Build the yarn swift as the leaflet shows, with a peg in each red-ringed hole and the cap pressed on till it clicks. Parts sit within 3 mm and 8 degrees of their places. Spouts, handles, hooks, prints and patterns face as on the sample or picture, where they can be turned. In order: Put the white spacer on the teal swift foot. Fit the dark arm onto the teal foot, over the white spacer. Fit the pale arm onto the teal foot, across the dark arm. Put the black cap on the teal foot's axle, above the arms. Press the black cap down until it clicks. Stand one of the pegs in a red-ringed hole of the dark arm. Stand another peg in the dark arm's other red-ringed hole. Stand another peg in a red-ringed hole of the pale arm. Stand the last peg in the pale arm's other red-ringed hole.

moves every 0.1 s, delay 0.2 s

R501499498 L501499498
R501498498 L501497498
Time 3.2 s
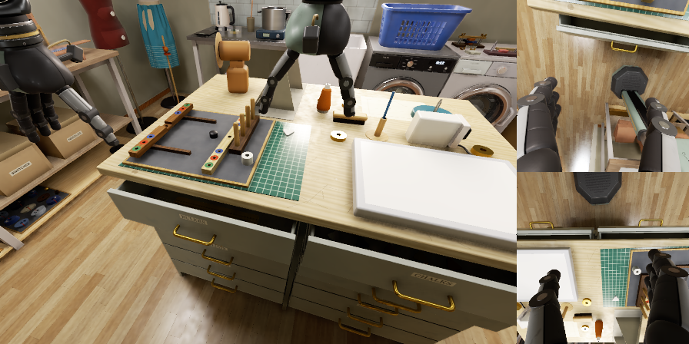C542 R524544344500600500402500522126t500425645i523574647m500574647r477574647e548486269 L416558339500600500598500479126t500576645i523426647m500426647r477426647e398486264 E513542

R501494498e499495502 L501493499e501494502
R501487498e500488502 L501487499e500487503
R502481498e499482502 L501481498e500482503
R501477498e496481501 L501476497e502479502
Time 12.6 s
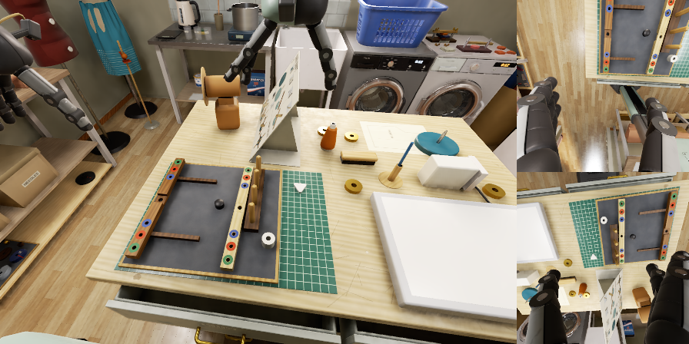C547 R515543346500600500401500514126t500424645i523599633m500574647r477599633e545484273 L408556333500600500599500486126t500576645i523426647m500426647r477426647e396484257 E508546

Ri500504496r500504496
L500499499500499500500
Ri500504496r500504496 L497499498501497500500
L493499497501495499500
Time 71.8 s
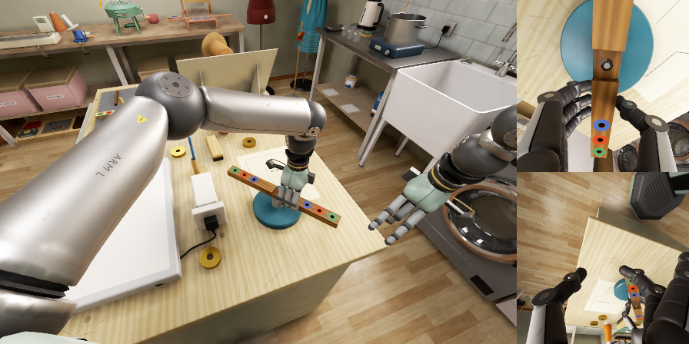C547 R593625332486598515427500431048t500466645i523603629m500532647r477603629e638535259 L531646356503600496554502584029t500525644i523478646m500478646r477478646e468545323 E508546

L499510499
L498511498
L498508499
L499504499501500500500
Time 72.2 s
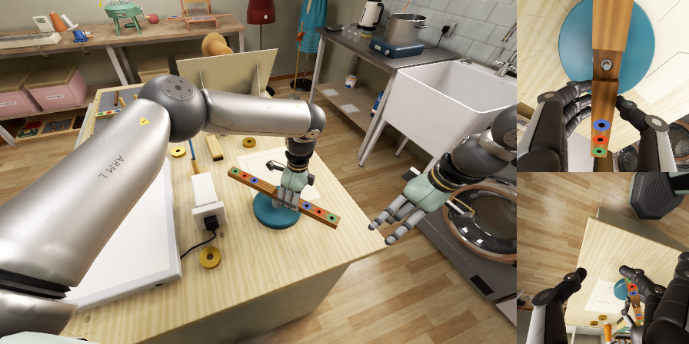C547 R593625332486598515427500431048t500466645i523603629m500532647r477603629e638535259 L531648356503600496554502584029t500525644i523478646m500478646r477478646e469546323 E508546

hold
hold
hold
Lt500477491i500513496m500513496r500512496
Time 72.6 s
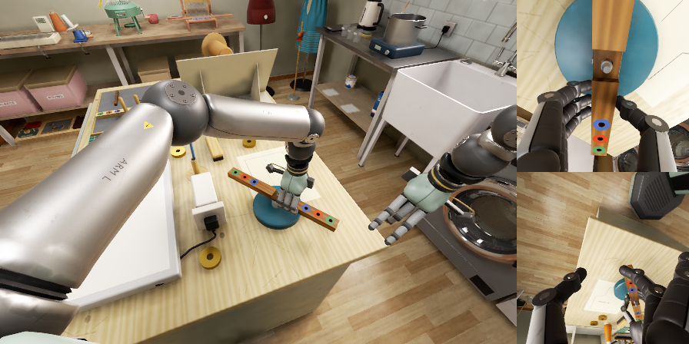C547 R593625332486598515427500431048t500466645i523603629m500532647r477603629e638535259 L531651356503600496554502584029t500525644i523478646m500478646r477478646e469548323 E508546

Lt500492498i500505499m500504499r500504499
L498500499t500501500i500499500m500499500r500499500
hold
Li500499500
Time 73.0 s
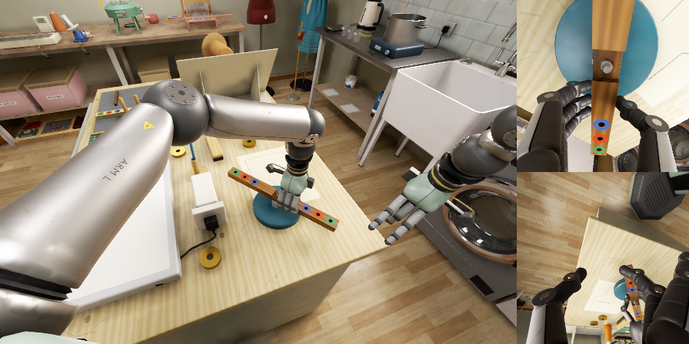C547 R593625332486598515427500431048t500466645i523603629m500532647r477603629e638535259 L531651356503600496554502584031t500526644i523478646m500478646r477478646e469548323 E508546

Lt500501500m500499500r500499500
Lt500502500i500497500m500497500r500497500
Lt500506500i500492500m500493500r500492500
Lt500507500i500493500r500493500
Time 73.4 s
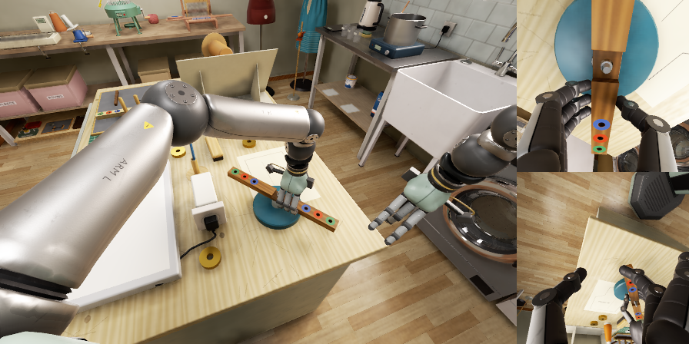C547 R593625332486598515427500431048t500466645i523603629m500532647r477603629e638535259 L531651356503600496554502584034t500527645i523476646m500476646r477476646e469548323 E508546

Lt500504500
hold
hold
L499497498
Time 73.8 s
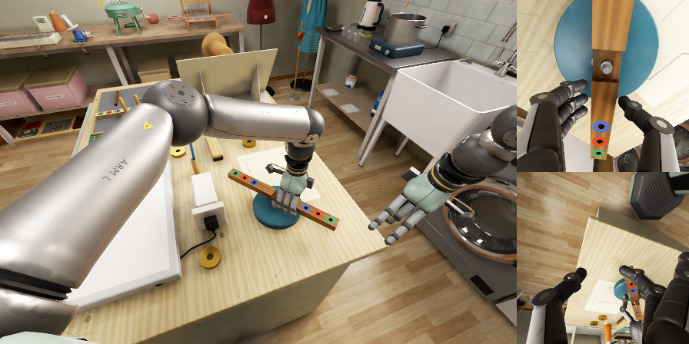C547 R593625332486598515427500431048t500466645i523603629m500532647r477603629e638535259 L531651356503600496554502584045t500533645i523469647m500470646r477469646e469548323 E508546

L498488496500502500500
L496479493500504500500
L493476483500509500500e490478500
L489477472501514500500
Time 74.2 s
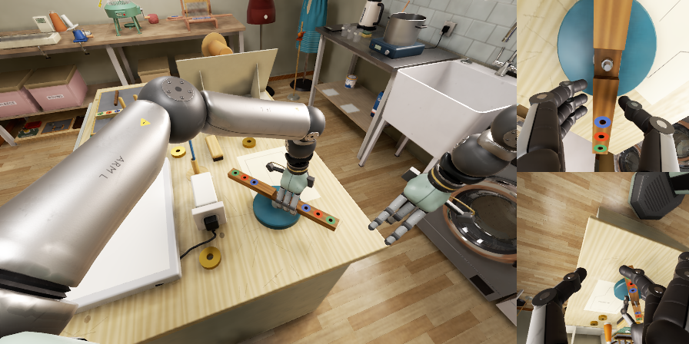C547 R593625332486598515427500431048t500466645i523603629m500532647r477603629e638535259 L531648355503600496556502583046t500533645i523469647m500469646r477469646e468546323 E508546

L486479466501516500500
L486482464501517500500
L486484463501517500500
L486486462500517500500
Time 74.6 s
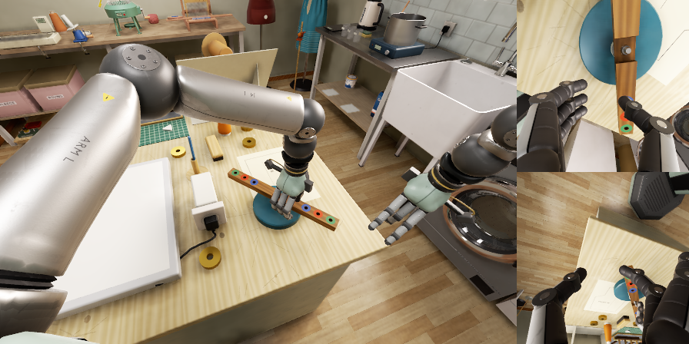C547 R593625332486598515427500431048t500466645i523603629m500532647r477603629e638535259 L527638344502600498572500570046t500533645i523469647m500469646r477469646e460536324 E508546

L486487463500517501500
L486486464500517501500
L486486464500517501500
L486487465500516500500
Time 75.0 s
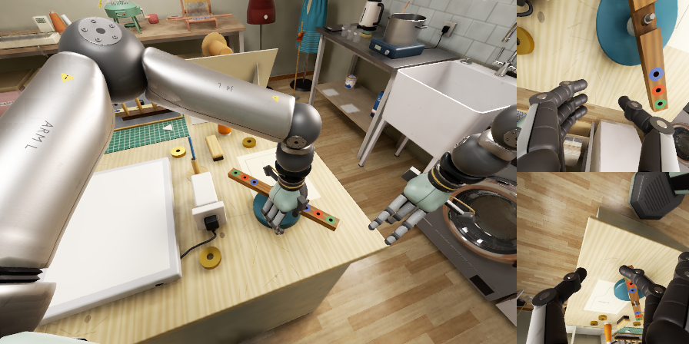C547 R593625332486598515427500431048t500466645i523603629m500532647r477603629e638535259 L521632328501600499588499548046t500533645i523469647m500469646r477469646e452529323 E508546

L487489469500514500500e493488496
L489491475500511501500e498489496
L494494486500506501500e500492497
L498498495500502500500e501498499
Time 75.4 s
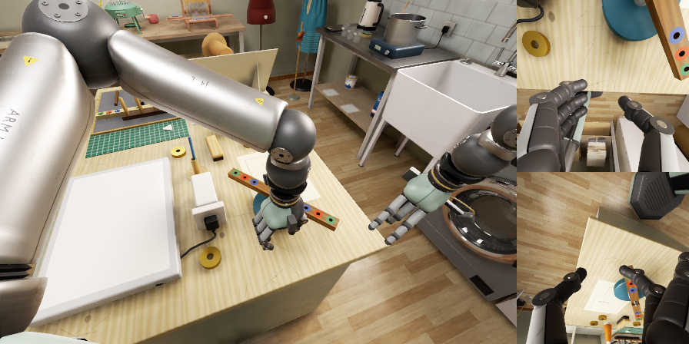C547 R593625332486598515427500431048t500466645i523603629m500532647r477603629e638535259 L516627315501600500596499527046t500533645i523469647m500469646r477469646e448523321 E508546

Le500502501
hold
hold
B498502499
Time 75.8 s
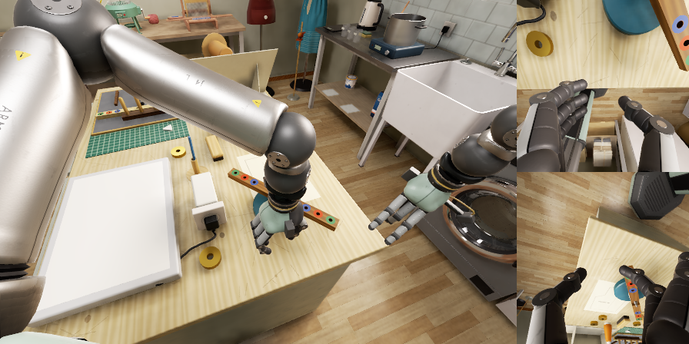C547 R593625332486598515427500431048t500466645i523603629m500532647r477603629e638535259 L515626313500600500597500523046t500533645i523469647m500469646r477469646e447521321 E508546

B495507498
R498498498501500500500 B491512498
B488516497
B484521496
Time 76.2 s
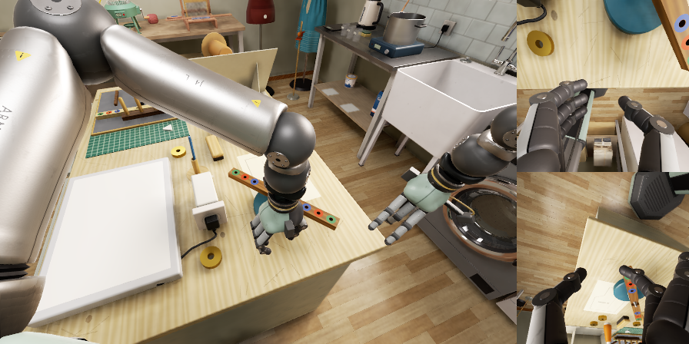C547 R593626332485598515427499431048t500466645i523603629m500532647r477603629e638535259 L515626312500600500597500524046t500533645i523469647m500469646r477469646e447521320 E508546

B481526494
B478530493
B475533493
B472537493
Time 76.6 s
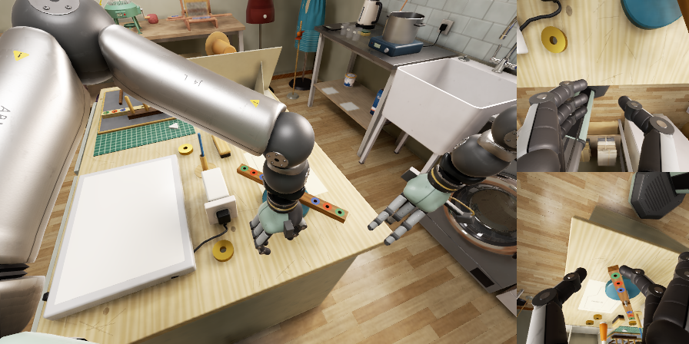C547 R592625332486598515427500431048t500466645i523603629m500532647r477603629e640535260 L515626312500600500597500524046t500533645i523469647m500469646r477469646e448521321 E508546

B469541491
B467544490
B465547490
B463550490
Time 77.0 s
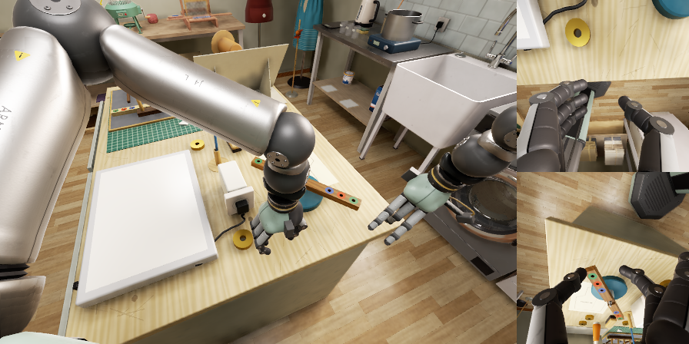C547 R593625332485598515427500431048t500466645i523603629m500532647r477603629e640535261 L515626312500600500597500524046t500533645i523469647m500469646r477469646e449521322 E508546

B462552489
B460554488
B458556488
B457557488
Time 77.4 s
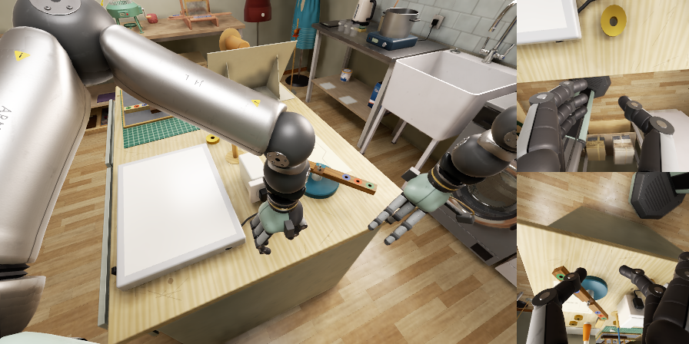C547 R593625332485598515427500431048t500466645i523603629m500532647r477603629e641535262 L515626313500600500597500524046t500533645i523469647m500469646r477469646e450521322 E508546

B457559488
B457558488
B457558488
B456558487
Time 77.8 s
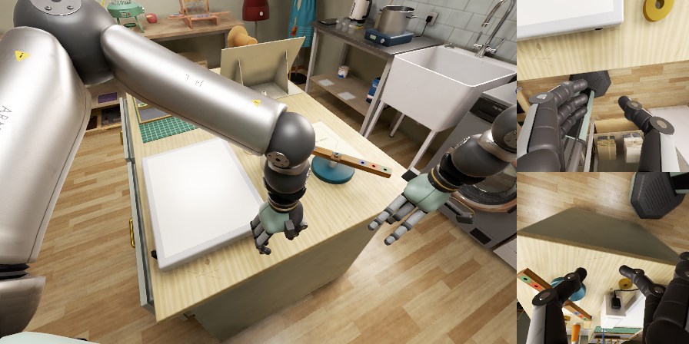C547 R593625332486598516427500431048t500466645i523603629m500532647r477603629e642535262 L515626313500600500597500524046t500533645i523469647m500469646r477469646e450521323 E508546

B458557487
B458557488
B459556489
B460553489
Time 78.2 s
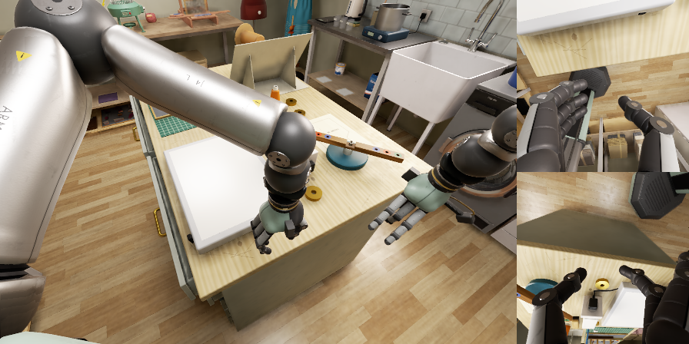C547 R593625332485598515427500431048t500466645i523603629m500532647r477603629e642535262 L515626313500600500597500524046t500533645i523469647m500469646r477469646e450521322 E508546

B462551489
B464549489
B466546490
B468543491
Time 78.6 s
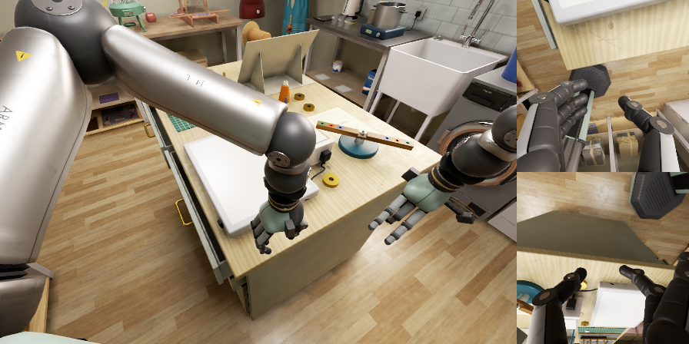C547 R593625333486598516427500431048t500466645i523603629m500532647r477603629e642535262 L516626313500600500597500524046t500533645i523469647m500469646r477469646e451521323 E508546

B471539492
B474535493
B476531493
B480526494
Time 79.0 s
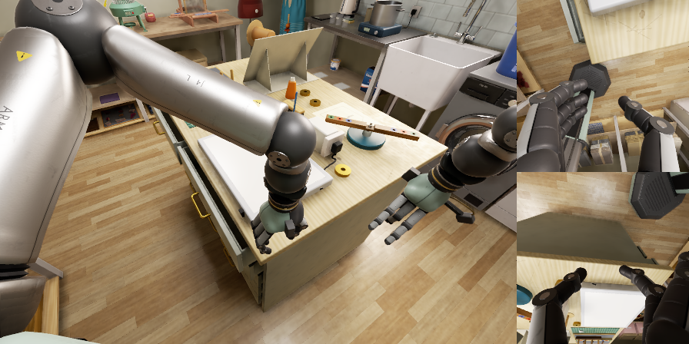C547 R593625333486598515427500431048t500466645i523603629m500532647r477603629e641535261 L516626313500600500597500524046t500533645i523469647m500469646r477469646e450521322 E508546

B483523495
B486519496
B489514497
B493509498
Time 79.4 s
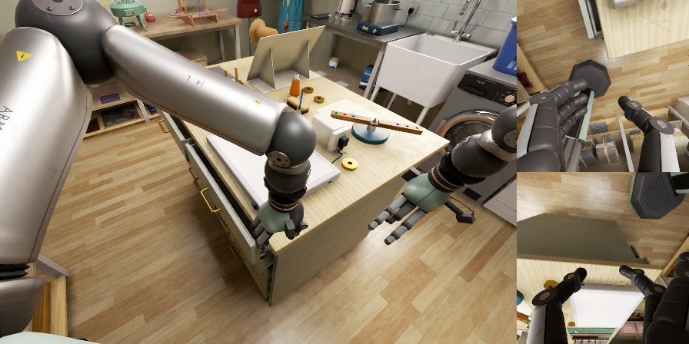C547 R593625333486598515427500431048t500466645i523603629m500532647r477603629e640535261 L516626313500600500597500524046t500533645i523469647m500469646r477469646e449521322 E508546

hold
hold
hold
hold
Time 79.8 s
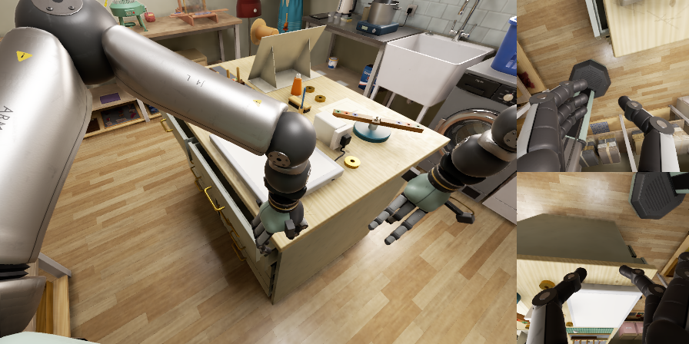C547 R594625333486598516427500431048t500466645i523603629m500532647r477603629e639535260 L516626313500600500597500524046t500533645i523469647m500469646r477469646e449521321 E508546

hold
hold
hold
hold
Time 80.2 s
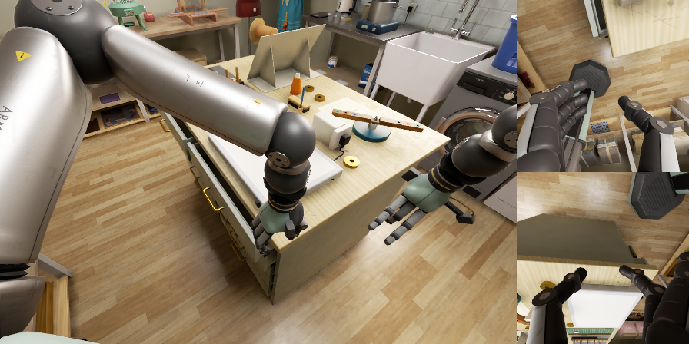C547 R593625332485598515427500431048t500466645i523603629m500532647r477603629e638535259 L515626313500600500597500524046t500533645i523469647m500469646r477469646e447521320 E508546

hold
hold
hold
B501501500
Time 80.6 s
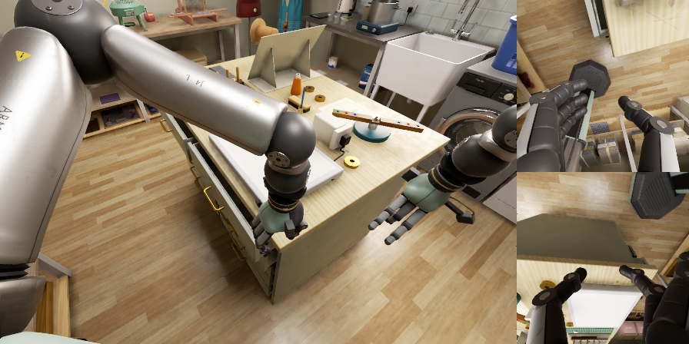C547 R593625332486598515427500431048t500466645i523603629m500532647r477603629e639535259 L515626313500600500597500524046t500533645i523469647m500469646r477469646e448521321 E508546

B503503499
B505507498
B508510498
B511514497
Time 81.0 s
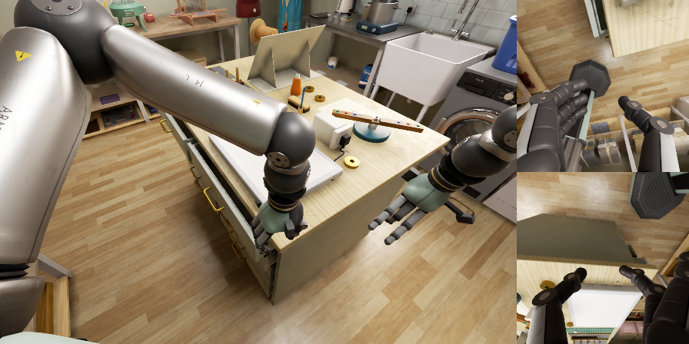C547 R593625332485598515427500431048t500466645i523603629m500532647r477603629e638535259 L515626313500600500597500524046t500533645i523469647m500469646r477469646e447521321 E508546

B513517496
B515520495
B518522495
B520525494
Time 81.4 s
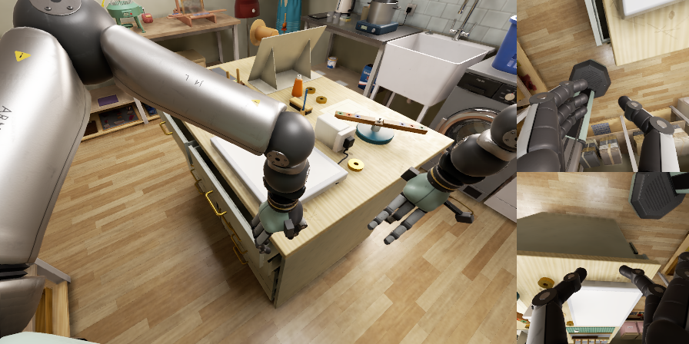C547 R593625333485598515427500431048t500466645i523603629m500532647r477603629e639535259 L515626313500600500597500524046t500533645i523469647m500469646r477469646e448521320 E508546

B523528493
B524530493
B527533492
B529537492
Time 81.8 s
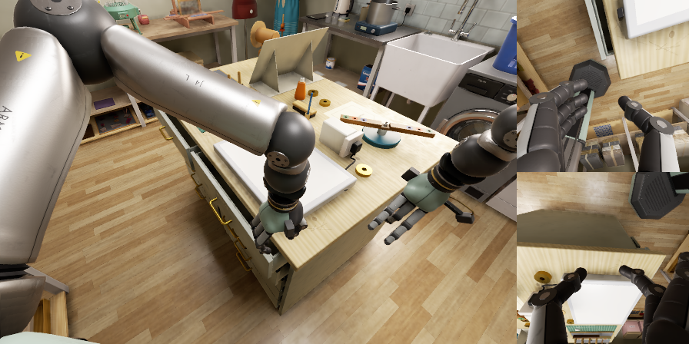C547 R593625333485598516427500431048t500466645i523603629m500532647r477603629e639535259 L515626313500600500597500524046t500533645i523469647m500469646r477469646e448521320 E508546

B531539491
B532541490
B535543490
B537546489
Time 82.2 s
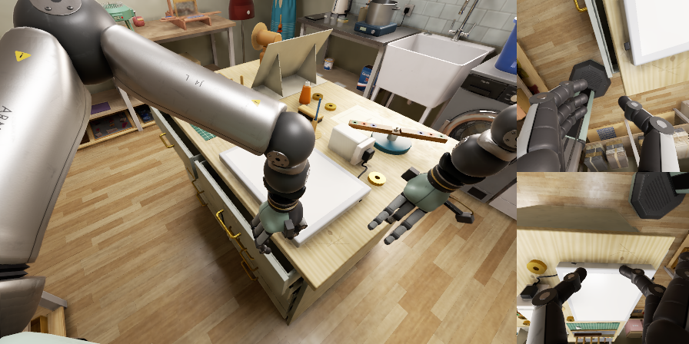C547 R593625332486598515427500431048t500466645i523603629m500532647r477603629e640535258 L515626313500600500597500524046t500533645i523469647m500469646r477469646e449521319 E508546

B538547489
B539549488
B541551488
B542552488
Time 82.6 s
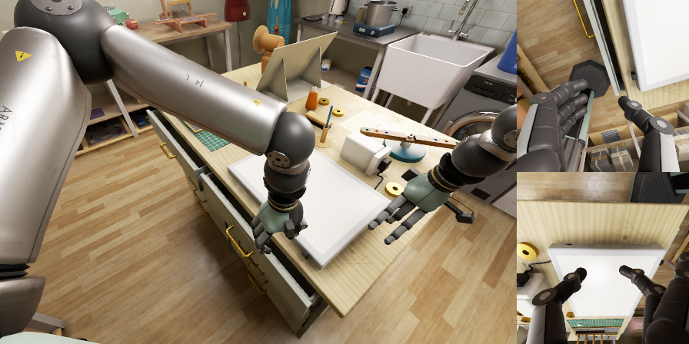C547 R593625333485598515427500431048t500466645i523603629m500532647r477603629e640535258 L515626313500600500597500524046t500533645i523469647m500469646r477469646e449521318 E508546

B543553488
B544554487
B545556486
B546557486
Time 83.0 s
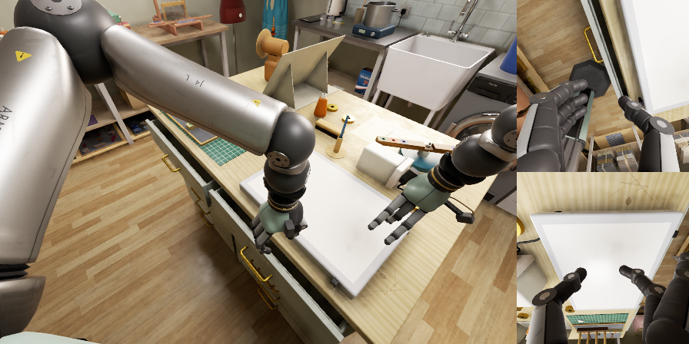C547 R593625332486598515427500431048t500466645i523603629m500532647r477603629e641535257 L515626313500600500597500524046t500533645i523469647m500469646r477469646e450521318 E508546

B547558486
B547558486
B547558486
B547558486
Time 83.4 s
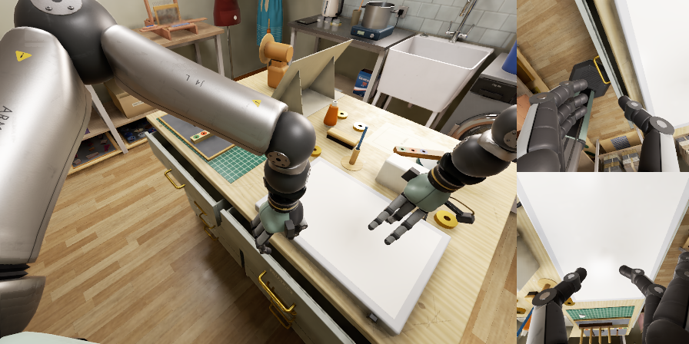C547 R593625332486598515427500431048t500466645i523603629m500532647r477603629e641535257 L515626313500600500597500524046t500533645i523469647m500469646r477469646e450521318 E508546

B547558487
B547559487
B547558486
B546557486
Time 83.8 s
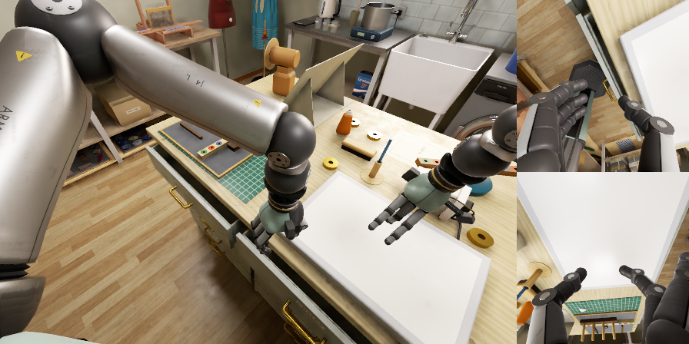C547 R593625332485598515427500431048t500466645i523603629m500532647r477603629e641535257 L515626313500600500597500524046t500533645i523469647m500469646r477469646e450521318 E508546

B546557486
B546557487
B545555487
B543554487
